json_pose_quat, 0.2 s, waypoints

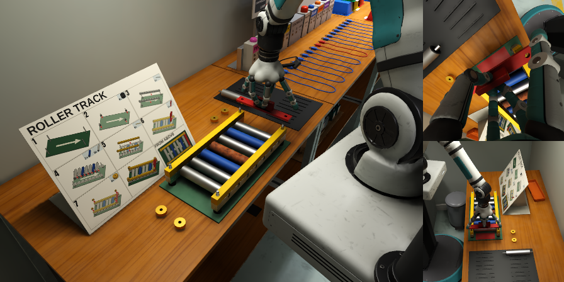R 504 -181 131, 0 0 -100, -21 98 0, 8, tips 0 -16 146, 96 -31 142, 6 8 147, -6 8 147, -91 -30 144. Base. Camera -41 501 662, 60 -50 -63, -65 -76 -1
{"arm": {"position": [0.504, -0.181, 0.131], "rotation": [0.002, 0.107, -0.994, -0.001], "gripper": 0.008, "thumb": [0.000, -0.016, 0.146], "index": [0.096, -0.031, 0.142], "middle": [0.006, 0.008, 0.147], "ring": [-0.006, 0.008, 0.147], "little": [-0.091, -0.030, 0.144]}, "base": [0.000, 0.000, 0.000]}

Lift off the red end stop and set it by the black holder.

{"arm": {"position": [0.506, -0.219, 0.132], "gripper": 0.000, "thumb": [0.000, 0.004, 0.134], "middle": [-0.006, -0.010, 0.133], "ring": [0.005, -0.007, 0.135], "little": [-0.089, -0.029, 0.145]}}
